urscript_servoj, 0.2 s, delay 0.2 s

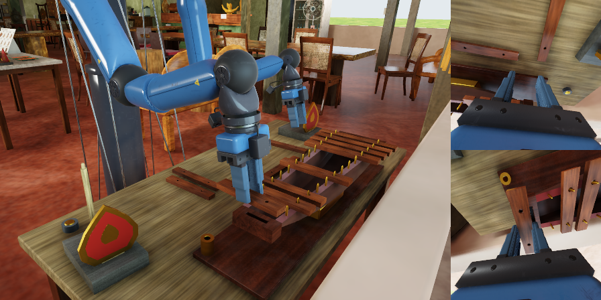R joints 1 32 77 0 -99 4, 654 -228 186, 17 0 -99, 9 100 2, 27. L joints 25 1 111 7 -97 -25, 458 361 132, 28 -1 -96, 4 100 0, 44. Torso joints 721. Base. Camera 953 -673 503, -58 71 -40, 78 63 1
servoj([0.0241, 0.5607, 1.3422, 0.0076, -1.7339, 0.0721]) # right
rq_move(181) # right
servoj([0.4366, 0.0107, 1.9420, 0.1296, -1.7015, -0.4395]) # left
rq_move(135) # left
set_torso([0.721])
set_base([0.000, 0.000, 0.0000])

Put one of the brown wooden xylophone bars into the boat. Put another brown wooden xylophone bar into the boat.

servoj([-0.0853, 0.5961, 1.2514, -0.0136, -1.6976, 0.1094]) # right
rq_move(255) # right
servoj([0.6194, -0.1318, 1.9235, 0.1692, -1.5438, -0.5747]) # left
set_base([0.000, 0.000, -0.0002])
